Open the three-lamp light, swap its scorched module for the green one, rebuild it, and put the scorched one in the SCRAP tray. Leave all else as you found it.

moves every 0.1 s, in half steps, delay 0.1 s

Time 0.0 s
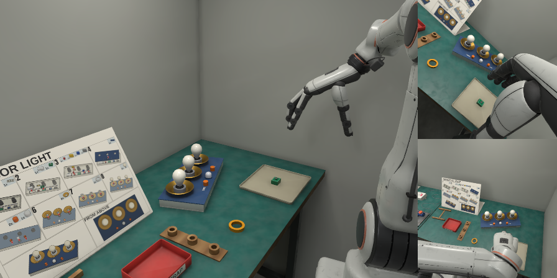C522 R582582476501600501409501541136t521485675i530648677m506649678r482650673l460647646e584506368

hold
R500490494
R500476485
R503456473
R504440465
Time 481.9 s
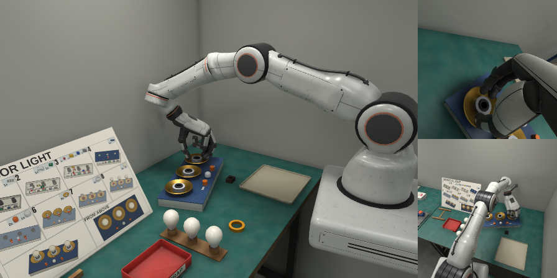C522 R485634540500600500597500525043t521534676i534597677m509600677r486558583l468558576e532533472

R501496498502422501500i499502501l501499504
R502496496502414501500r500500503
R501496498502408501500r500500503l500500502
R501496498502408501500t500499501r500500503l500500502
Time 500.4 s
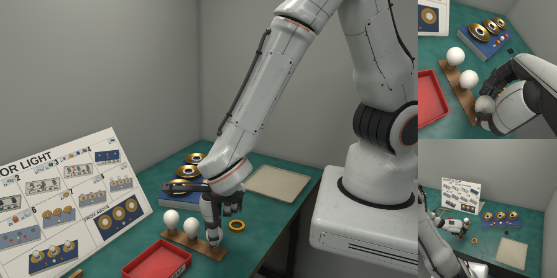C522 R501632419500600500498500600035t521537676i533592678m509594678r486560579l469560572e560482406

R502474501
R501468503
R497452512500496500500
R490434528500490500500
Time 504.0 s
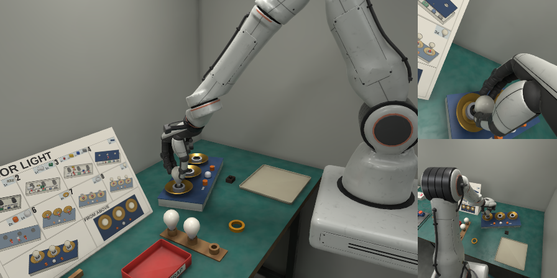C522 R471623485500600500438500579036t522536677i533592678m509594678r486561580l469560572e560481437

Rt501512498
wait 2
R500502504501540503500t501514497i500494498
R500502504501582503500t501520495i499492498m499491497
R500502504500596500500t501521495
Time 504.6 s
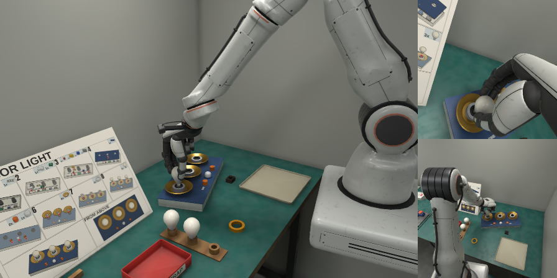C522 R471623485499600500456500590036t522535677i534591678m509593678r486561580l469560572e559482436

R501502503501596498500t502522495
R502502501501598498500t503521495
R502502501499598497500
R502502501499598497500
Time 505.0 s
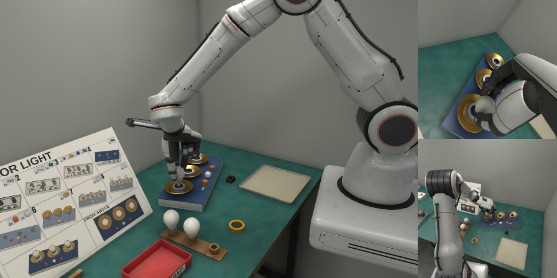C522 R471623486499600500537500593035t521536677i533591678m508593678r486561580l469560572e543493435

R502502501499596497500
R502502501498596499500
R502502501498598499500
R502502501497596501500
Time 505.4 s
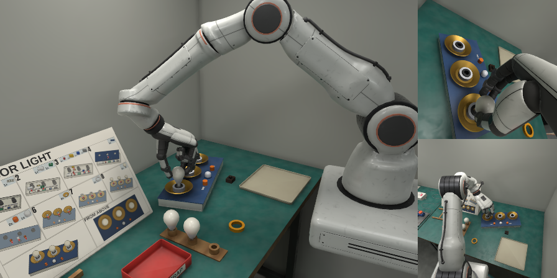C522 R471623486500600501585500552035t521537676i533592678m508594678r486561580l469560572e533504439

R503502499497596501500
R503502499497598501500i499490497m500489496
R503502499497598501500
R503500499497596501500
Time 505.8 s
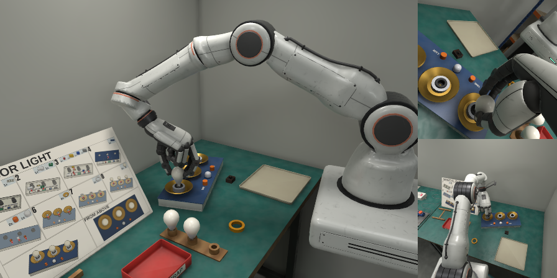C522 R472623486500600501598500481035t522537676i534592678m509595678r486561580l469560572e527518449

R501500498497590501500t501514497i499493498m500492497
R501500498497558503500t500505499i499498499m500497499
Rt500499500i500501500m500501500
R500496500t500499500i500501500
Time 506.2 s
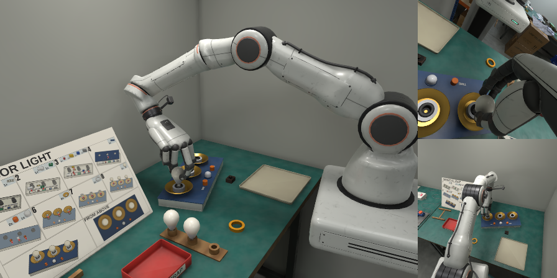C522 R473624486501600501575500434036t522537676i534593678m509596678r486561580l469560572e529522459

R502494501499492502500t500498500i500501500m500501500
R502494501500458500500t500498500i500502500m500502500
R500496500500424500500t500495500i500507500m500505500r500499502l500499502
R498500499500406500500t499494500i499509500m500507499r500498506l500500504
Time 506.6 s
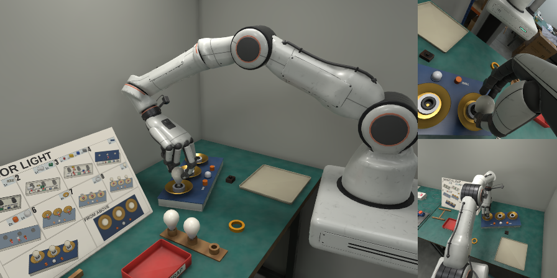C522 R472623487500600500588500452041t522535676i534596678m509598678r486561580l469560572e529521457

R500500500502402501500t499496500i499506500r500498505l500498505
R501496498503404499500m500502500r500498509l501497508
R501496498503404499500m500499500
R500498500503402499500r500499507l501500504
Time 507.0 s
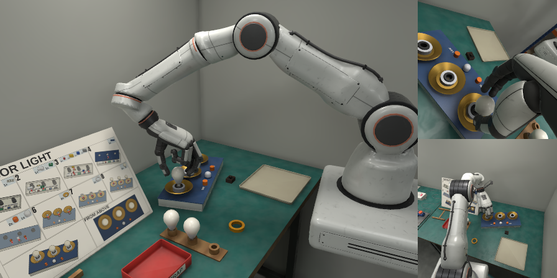C522 R472623487499600500597501523053t521530676i533603678m509604678r486558589l469556580e529513446

R500498500503402499500r500500503l501500502
R501496498503404499500r500500502l501500502
R502496496502402501500
R502496496502402501500l500499501
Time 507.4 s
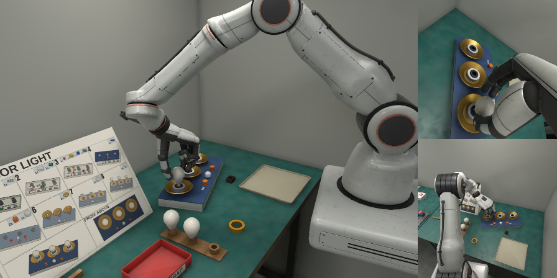C522 R471623486500600500557500582052t521530676i533603678m509603678r486557593l470556584e537499437

R502496496502404501500
R501498498502404501500
R503498499500402500500t500503500i500497500m500498500
R503496497499404502500t500505500i500494500m500495500l501500500
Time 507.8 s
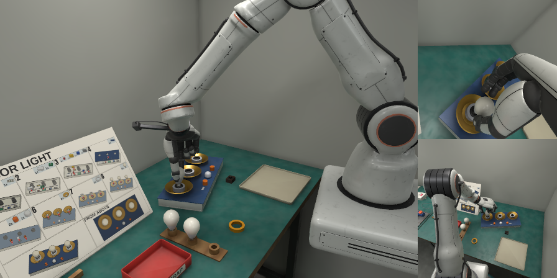C522 R471623486501600500485500599052t521530676i533603678m509603678r486557594l469555584e550487434

R503496497499412502500
R508498497499446502500t500499500i500494500m500495500
Ri500494500m500495500
Ri500494500m500495500
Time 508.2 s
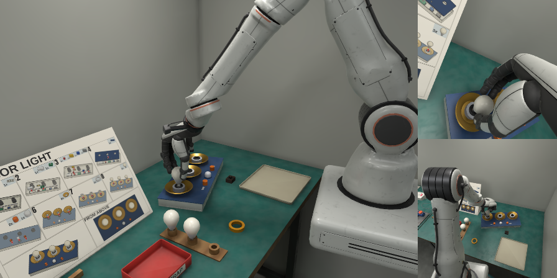C522 R472623485501600500439500579043t522532677i533596678m509597678r486557594l470555584e560482437

R500498500499500502500i500494500m500495500
Rt500501500i500499500m499500500
Rt500506499i500498499m500499499r500500499
Rt501513498i499495498m500496498r500500496l500501497
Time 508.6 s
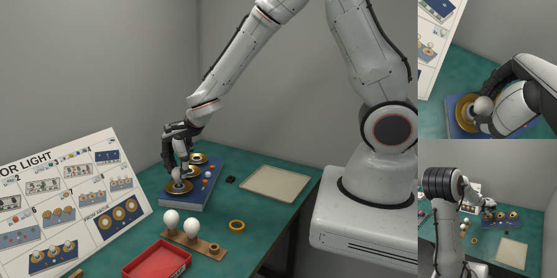C522 R471623485500600500438500579041t521530677i534591678m509594678r486557594l470555584e560481437

Rt501518496i499492497m500493497l501500496
R503498499500506500500t501517496i499491497m500492497r500500496l501501496
R502498501502540501500t501517497i499490498m500491498r500500496l501501496
R501498503502578501500r500500496
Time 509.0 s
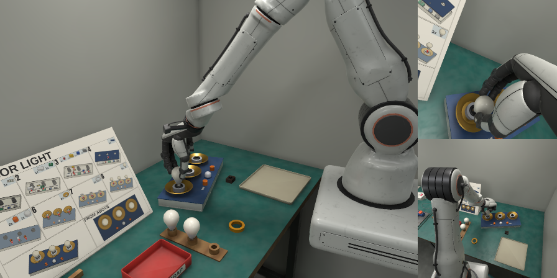C522 R471623485500600500443500582035t522535676i534590677m509593677r486557589l470556580e560482437

R501498503500594500500r500501496l500501497
R502498501498596499500t502518496i498492498r500501496l500501497
R502500501499596497500
R500500500501596498500t503518496m499492497r499501496l500501497
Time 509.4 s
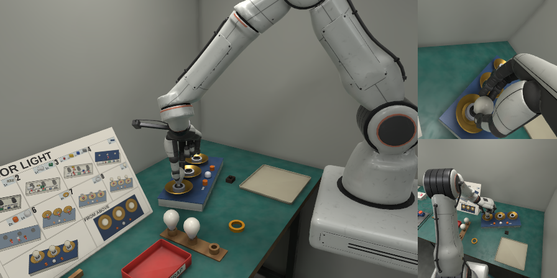C522 R471623486499600500510500600035t521534676i534589678m509592678r486558584l470558576e550487434

R500500500501598498500
R502500501498598499500
R501500503498596499500i499492497r500502498l500501499
R499498502498596499500
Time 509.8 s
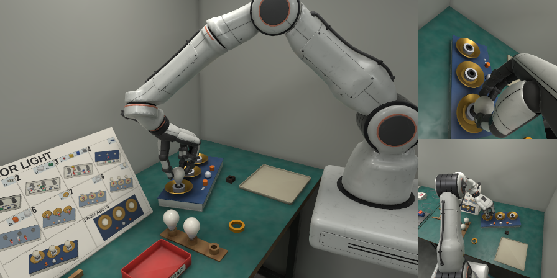C522 R472623486500600501574500567035t520535676i533589678m508592678r486559581l469559573e536500437

R499498502497596501500
R501500503499596502500
R501498503499596502500
R501498503497598501500
